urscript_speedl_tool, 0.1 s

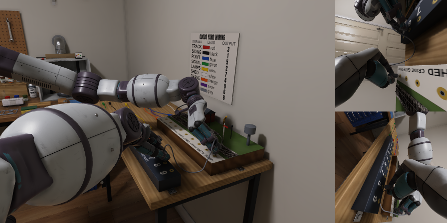R -9 366 636, 68 69 26, -28 -8 96, 0, tips 22 45 153, 24 71 155, 9 56 79. L 165 357 668, 61 68 -40, 39 17 90, 0, tips 19 -47 152, 26 -72 155, 8 -56 78. Base. Camera 445, 0 33 94, 100 -1 0

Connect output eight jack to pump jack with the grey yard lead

speedl(in_tool([0.006, -0.005, 0.004, 0.00, 0.00, 0.00]), a=5) # right
rq_move(254) # right
set_thumb([0.000, 0.000, 0.000]) # right
set_index([0.000, 0.000, 0.000]) # right
set_middle([0.000, 0.000, 0.000]) # right
speedl(in_tool([0.003, 0.002, 0.004, 0.04, 0.01, -0.03]), a=5) # left
rq_move(254) # left
set_thumb([0.000, 0.000, 0.000]) # left
set_index([0.000, 0.000, 0.000]) # left
set_middle([0.000, 0.000, 0.000]) # left
set_base([0.000, 0.000, 0.00])
